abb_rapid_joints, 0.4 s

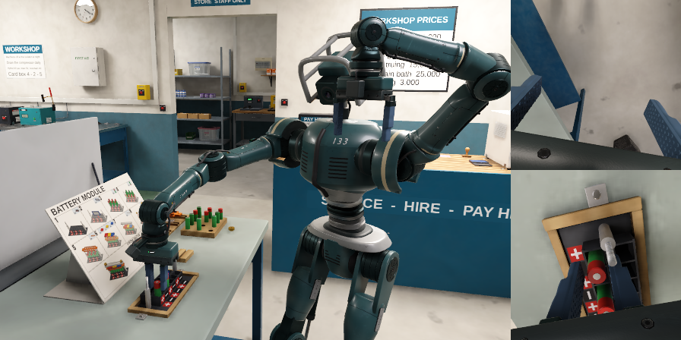R joints 81 10 -96 35 -90 78 -8, 629 -153 62, 0 -1 -100, 56 -83 1, 27. L joints -8 138 44 99 -36 104 -141, 330 255 494, 0 0 -100, 0 100 0, 110. Torso joints 455. Base. Camera 1078 711 610, -67 -71 -23, -73 68 1
T_ROB_R: MoveAbsJ [81.1,9.7,-96.1,35.4,-89.7,78.5,-8.2], vmax, fine, tool0;
T_ROB_R: g_MoveTo 26.8;
T_ROB_L: MoveAbsJ [-8.1,138.0,43.5,99.0,-36.4,103.6,-141.1], vmax, fine, tool0;
T_ROB_L: g_MoveTo 110.0;
Set_torso [455.2];
Set_base [0.0,0.0,0.0];

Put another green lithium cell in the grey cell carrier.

T_ROB_R: MoveAbsJ [84.2,13.5,-95.7,42.3,-89.4,81.1,-5.4], vmax, fine, tool0;
T_ROB_R: g_MoveTo 23.0;
Set_base [-0.2,0.0,0.0];
